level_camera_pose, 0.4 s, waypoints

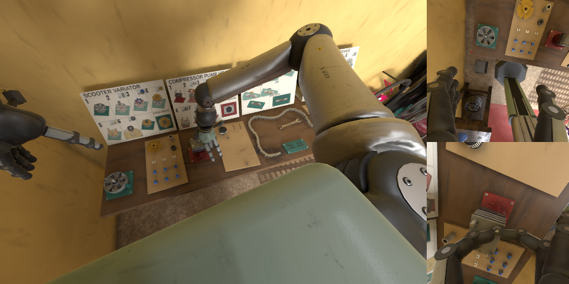R -43 605 386, -8 99 11, 61 14 -78, 8, tips 0 -14 128, 23 100 131, 0 12 130, -23 101 131. L -370 314 164, 0 100 0, 92 0 39, 126, tips 0 76 145, 23 -74 147, 0 -74 147, -23 -74 147. Base. Head -23 57. Camera 736, 0 84 54, 100 0 0
R489651346492599511561514422008t500500500i500500500m500500500r500500500 L408579291500600500592500539126t500500500i500500500m500500500r500500500 B500500500 E500500

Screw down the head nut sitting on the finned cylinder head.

R489651347492599511489511401000t500512493i500492506m500481488r500491507
